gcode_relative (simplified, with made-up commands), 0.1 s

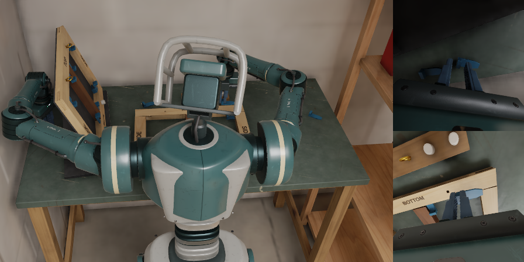R 576 -165 72, 0 0 -100, -7 -100 0, 8. L 498 507 35, 0 0 -100, -90 43 0, 26. Base. Camera -779 116 1149, 73 -10 -67, -10 -99 4

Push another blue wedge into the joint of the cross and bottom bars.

T1 G91 G1 X0.0 Y0.0 Z0.0 A0.0 B0.0 C0.0 S0.0
T2 G91 G1 X0.0 Y0.0 Z-2.5
